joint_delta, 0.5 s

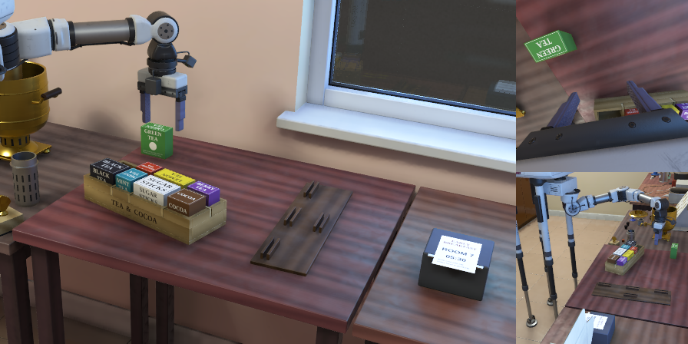R joints -40 100 91 78 79 91 -38, 837 4 139, -1 -2 -100, 0 -100 2, 86. Torso joints 564. Base. Camera -468 -976 750, 80 44 -41, 50 -86 5

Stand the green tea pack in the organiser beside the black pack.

R602470533173528510691500
